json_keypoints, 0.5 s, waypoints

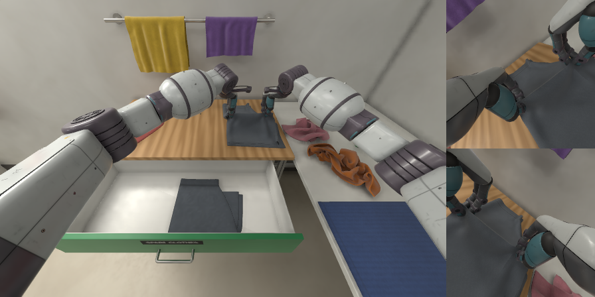R 991 -231 241, 3 0 -100, 99 14 3, 0, tips 24 54 151, 31 72 154, 6 71 154. L 988 -42 239, 1 0 -100, -99 14 -1, 1, tips 24 -51 151, 30 -72 154, 5 -71 154. Base. Head 0 42. Camera 236 0 672, 74 0 -67, 0 -100 0
{"right": {"points": [986.8, -230.9, 361.1, 980.9, -232.3, 240.8, 1000.7, -229.4, 241.5], "thumb": [23.8, 53.5, 150.6], "index": [30.6, 72.0, 154.2], "middle": [5.7, 70.6, 153.6]}, "left": {"points": [987.6, -41.8, 359.3, 978.2, -40.2, 239.2, 998.7, -43.1, 239.3], "thumb": [23.5, -50.7, 150.9], "index": [30.4, -72.1, 154.1], "middle": [5.5, -71.3, 153.5]}, "base": [0.0, 0.0, 0.000], "head": [0.000, 0.734]}

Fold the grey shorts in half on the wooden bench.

{"right": {"points": [986.8, -230.2, 369.7, 980.8, -231.6, 249.5, 1000.5, -228.7, 250.1], "thumb": [25.6, 77.4, 139.5], "index": [29.3, 52.5, 146.0], "middle": [5.9, 62.5, 149.6]}, "left": {"points": [987.8, -41.7, 368.4, 978.5, -40.1, 248.3, 998.4, -42.9, 248.4], "thumb": [25.3, -75.1, 140.2], "index": [29.3, -51.6, 145.9], "middle": [6.9, -61.2, 149.6]}}
